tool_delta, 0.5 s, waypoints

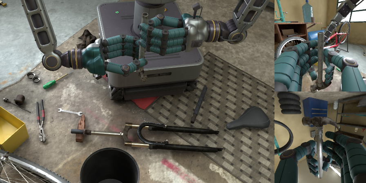R 67 847 906, 99 -2 11, -11 0 99, 35, tips 0 -33 232, 37 31 235, 0 30 235, -37 32 235. L 82 716 906, -100 2 -7, -7 1 100, 16, tips 0 25 231, 37 -19 235, 0 -19 234, -37 -20 234. Camera 1402, 5 76 65, 100 -7 0

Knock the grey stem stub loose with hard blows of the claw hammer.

R495504503533498499499t500500500i500499500m500500500r500499500 L501503500535500500485t500481492i500511496m500511496r500509497
